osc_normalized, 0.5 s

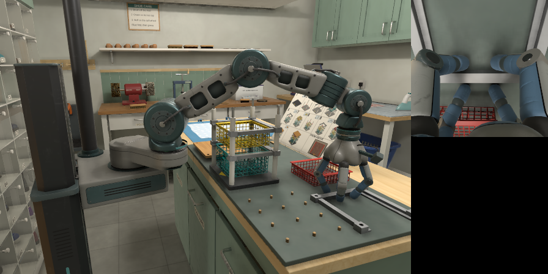R 578 -392 29, 0 0 -100, -61 79 0, 49, tips 0 -34 157, 35 0 157, 0 35 157, -34 0 157. Base. Camera -86 -868 391, 42 87 -26, 90 -43 -1

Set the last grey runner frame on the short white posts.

[0.000, 0.000, 0.000, 0.000, 0.000, 0.000, 0.63, 0.000, 0.052, -0.003, -0.043, 0.000, 0.003, 0.000, -0.029, 0.001, 0.054, 0.000, 0.003, 0.000, 0.000, 0.000]
